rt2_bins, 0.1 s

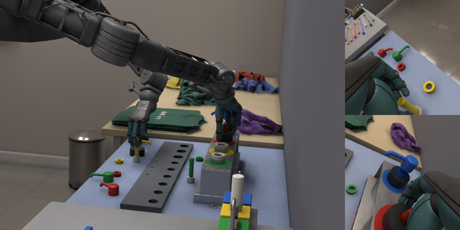R 597 75 131, 0 0 -100, 33 94 0, 59, tips 15 10 124, 24 84 125, 7 84 125, -10 40 66. L 308 104 70, 0 0 -100, 13 99 0, 25, tips 15 -27 124, 24 -67 126, 6 -67 125, -10 -40 66. Base. Camera 712 -1510 559, -17 96 -23, 98 19 4

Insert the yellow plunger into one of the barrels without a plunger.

0 128 128 128 128 128 153 99 128 128 128 128 128 128 128 128 128 128 128 128 128 128 128 128 128 128 187 128 128 128 128 128 128 128 128 128 128 128 128 128 128 128
